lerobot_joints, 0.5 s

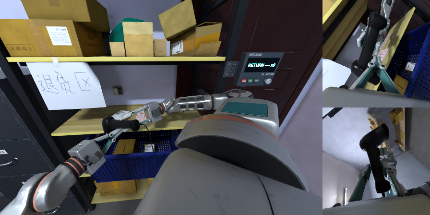R joints 85 103 -95 119 -15 62 -10, 425 -349 158, 37 93 -4, -32 9 -94, 39. L joints 58 -1 -73 93 -133 21 -71, 459 -331 112, 13 -99 -3, -34 -2 -94, 0. Torso joints 287. Camera 93 -80 434, 43 -78 -45, -88 -48 0
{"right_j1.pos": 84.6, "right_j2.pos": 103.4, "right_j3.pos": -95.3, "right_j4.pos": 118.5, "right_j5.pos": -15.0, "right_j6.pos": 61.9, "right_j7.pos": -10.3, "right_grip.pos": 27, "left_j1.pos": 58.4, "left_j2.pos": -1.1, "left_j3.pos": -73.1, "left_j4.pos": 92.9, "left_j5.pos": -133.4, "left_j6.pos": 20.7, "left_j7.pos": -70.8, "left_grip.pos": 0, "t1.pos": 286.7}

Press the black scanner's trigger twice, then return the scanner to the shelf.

{"right_j1.pos": 83.8, "right_j2.pos": 103.5, "right_j3.pos": -94.8, "right_j4.pos": 118.6, "right_j5.pos": -17.0, "right_j6.pos": 62.0, "right_j7.pos": -7.8, "right_grip.pos": 21, "left_j1.pos": 55.8, "left_j2.pos": -1.0, "left_j3.pos": -72.8, "left_j4.pos": 93.3, "left_j5.pos": -135.1, "left_j6.pos": 19.1, "left_j7.pos": -71.0, "left_grip.pos": 0, "t1.pos": 286.7}
